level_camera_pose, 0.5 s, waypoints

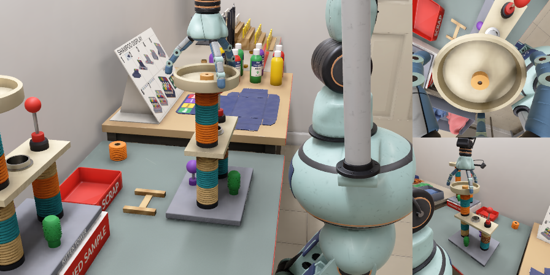R 2 323 1108, 0 100 0, 98 0 -19, 142, tips 0 -97 137, 82 47 139, -82 47 139. Base. Camera 706, 0 40 92, 100 0 0
R501581527500600500598500481142t500500500i500500500m500500500 B500500500

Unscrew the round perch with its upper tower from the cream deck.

R500581527500600500565500424142t500501501i501500500m498501498
